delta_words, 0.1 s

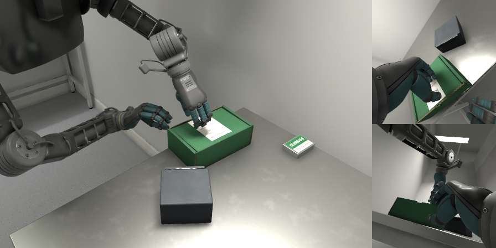R -61 586 792, 92 26 -31, 17 -95 -28, 30, tips 15 25 124, 21 69 125, 4 69 125, -13 69 122. L 20 523 728, 14 96 23, -52 -13 84, 39, tips 15 -20 124, 21 -74 125, 4 -74 125, -12 -74 122. Camera 630, 0 60 80, 100 0 0

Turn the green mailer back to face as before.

R left 38 up 10 near 27 tipaway 2 cw 2 open 4t500498500i500502500m500502500r500502500 L right 5 down 1 near 22 ccw 2 tipright 9 open 10t500506500i500494500m500494500r500494500
